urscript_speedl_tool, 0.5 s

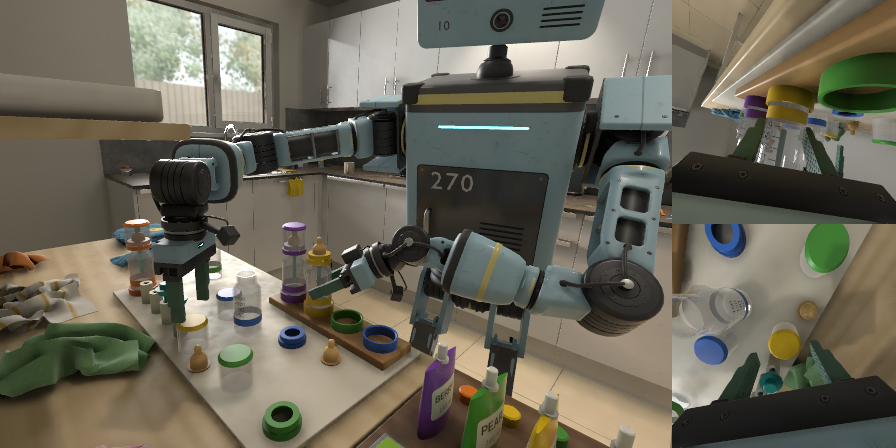R -239 290 550, 0 100 0, -13 0 -99, 70. L -24 305 664, -84 51 17, -20 -1 -98, 50. Base. Camera 380, 1 25 97, 100 -3 0

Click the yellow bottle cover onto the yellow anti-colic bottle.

speedl(in_tool([0.000, 0.002, 0.019, 0.00, 0.00, 0.00]), a=5) # right
rq_move(93) # right
speedl(in_tool([0.000, 0.000, 0.000, 0.00, 0.00, 0.00]), a=5) # left
rq_move(163) # left
set_base([0.000, 0.000, 0.000])
